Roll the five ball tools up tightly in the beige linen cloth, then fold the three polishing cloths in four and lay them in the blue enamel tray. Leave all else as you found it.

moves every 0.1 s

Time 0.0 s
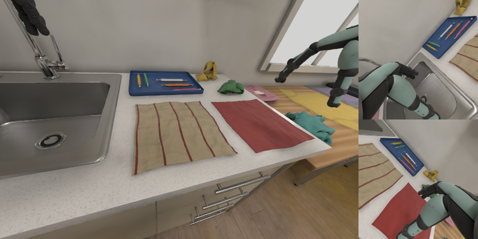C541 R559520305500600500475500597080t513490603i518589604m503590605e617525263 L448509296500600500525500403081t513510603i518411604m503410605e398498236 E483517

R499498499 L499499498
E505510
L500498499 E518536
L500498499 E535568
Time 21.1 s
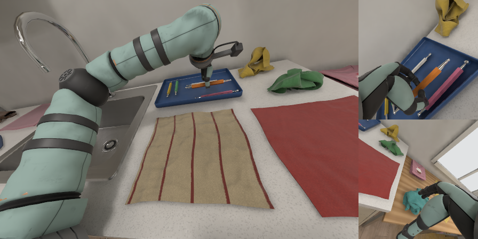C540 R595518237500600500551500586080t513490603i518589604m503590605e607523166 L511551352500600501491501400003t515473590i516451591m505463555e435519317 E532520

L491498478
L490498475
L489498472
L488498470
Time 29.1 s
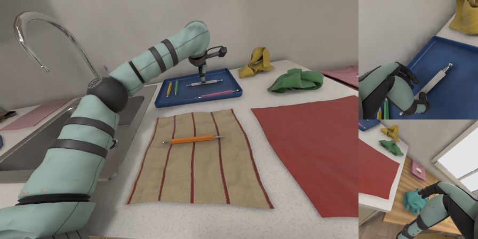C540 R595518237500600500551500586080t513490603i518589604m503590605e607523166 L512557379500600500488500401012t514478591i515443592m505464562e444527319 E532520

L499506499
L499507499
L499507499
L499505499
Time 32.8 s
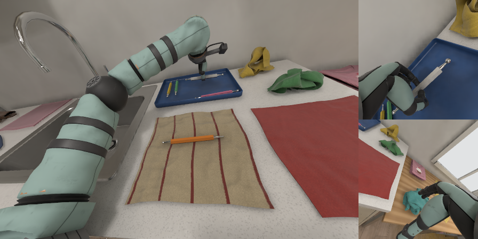C540 R595518237500600500551500586080t513490603i518589604m503590605e607523166 L512555378500600500488500401004t514474590i515452591m505463554e444526319 E532520

L497494489
L495492484
L495491479
L494491477
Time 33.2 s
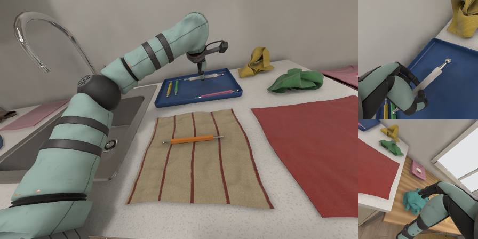C540 R595518237500600500551500586080t513490603i518589604m503590605e607523166 L511552371500600500488501401004t514474590i515452591m505463554e440524318 E532520

L494493475
L493496474
L493497473
L492498470499499500500
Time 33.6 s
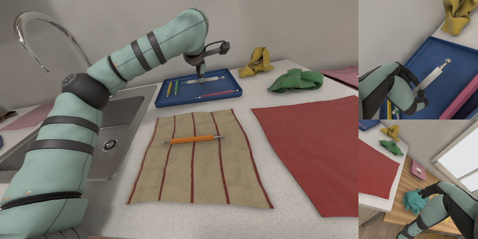C540 R595518237500600500551500586080t513490603i518589604m503590605e607523166 L508551362500600501488501401004t514474590i515452591m505463554e433521317 E532520

L491498467
L489498464499498500500
L489498463
L489498463499498501500
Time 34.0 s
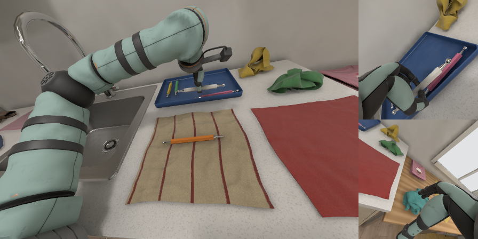C540 R595518237500600500551500586080t513490603i518589604m503590605e607523166 L504551345501600501490501400004t514474590i515452591m505463554e426518315 E532520

L488499462499498501500
L488499463499498500500
L489499465499498500500
L490498467499498500500
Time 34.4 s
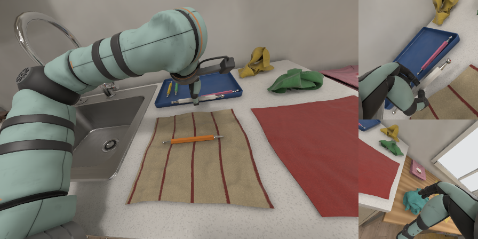C540 R595518237500600500551500586080t513490603i518589604m503590605e607523166 L499551329501600501493501400004t514474590i515452591m505463554e422513312 E532520

L491498469
L492498473500499501500
L492499477
L493501480
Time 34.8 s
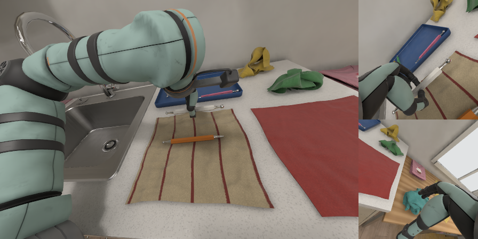C540 R595518237500600500551500586080t513490603i518589604m503590605e607523166 L495551318500600501495501400004t514474590i515452591m505463554e420509309 E532520

L494503482499500500500
L495506483
L495509484
L495510486
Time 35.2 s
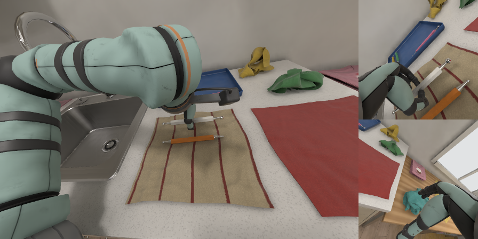C540 R595518237500600500551500586080t513490603i518589604m503590605e607523166 L493554311500600501495501400004t514474590i515452591m505463554e420508308 E532520

L496509489
L497506492
L497504494
L498502497
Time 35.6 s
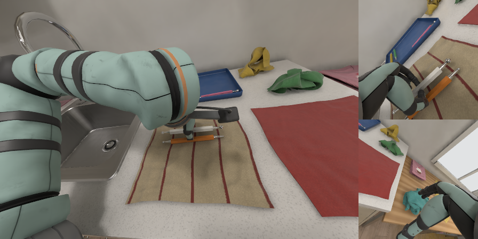C540 R595518237500600500551500586080t513490603i518589604m503590605e607523166 L492558307500600500495500400004t514474590i515452591m505463554e420507308 E532520

hold
hold
L499498499
L499498499500499500500
L499500500500498500500
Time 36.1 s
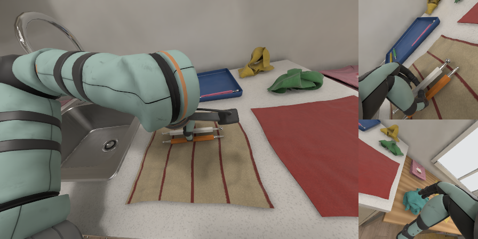C540 R595518237500600500551500586080t513490603i518589604m503590605e607523166 L492558306500600500495500400004t514474590i515452591m505463554e420507308 E532520

L500501500500497500500
L500500500
L499499500500499500500t501497499i500503499
Lt500499500i500501500
